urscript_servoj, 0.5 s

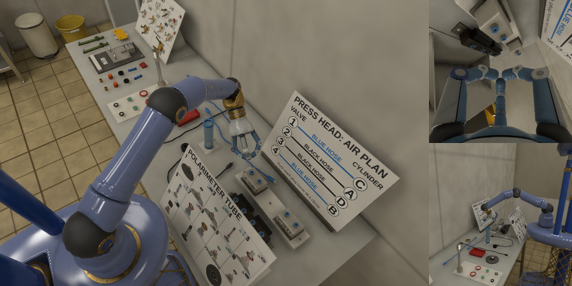R joints -27 59 -3 65 -36 87 100, 571 67 175, -11 -74 -66, 50 -62 61, 7, tips 0 -12 133, 10 6 133, -10 6 133. Torso joints 593. Base. Camera 201 -321 982, 30 51 -81, 86 -50 0
servoj([-0.4681, 1.0337, -0.0534, 1.1397, -0.6368, 1.5243, 1.7415])
rq_move(242)
set_thumb([0.000, -0.012, 0.133])
set_index([0.010, 0.006, 0.133])
set_middle([-0.010, 0.006, 0.133])
set_torso([0.593])
set_base([0.000, 0.000, 0.0000])

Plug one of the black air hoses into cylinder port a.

servoj([-0.4057, 0.5944, 0.1269, 1.5768, -0.3659, 1.1382, 1.7976])
rq_move(205)
set_thumb([0.000, -0.022, 0.132])
set_index([0.019, 0.011, 0.133])
set_middle([-0.019, 0.011, 0.133])
set_base([0.000, 0.000, 0.0003])
